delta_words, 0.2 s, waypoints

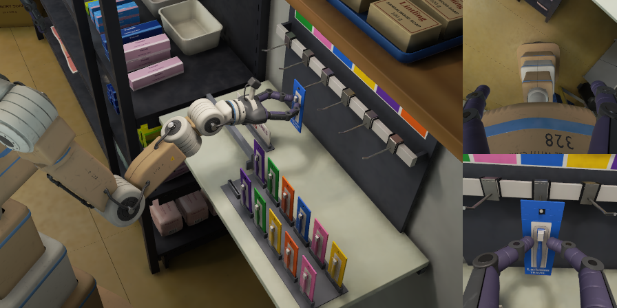R 156 896 1010, 87 20 44, 45 -1 -89, 15, tips 0 -16 146, 0 16 146. L -471 687 1048, 0 100 0, 89 0 -45, 126, tips 0 75 146, 0 -74 147. Base. Camera 1124, 1 73 68, 100 -1 0

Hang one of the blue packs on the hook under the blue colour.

R right 8 down 3 away 5 tipaway 0 close 15t500503499i500496499 L right 0 B500500500
